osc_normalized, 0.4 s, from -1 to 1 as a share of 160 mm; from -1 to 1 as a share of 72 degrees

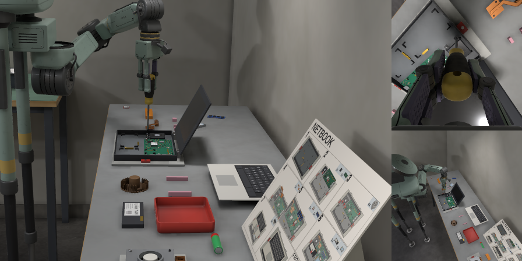R 527 55 187, 0 -1 -100, 67 74 0, 31. Base. Camera 486 -1881 592, 10 96 -28, 99 -9 4

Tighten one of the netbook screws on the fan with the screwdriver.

[-0.002, 0.008, 0.011, 0.000, 0.002, 0.525, 0.64, 0.000, 0.000, 0.000]
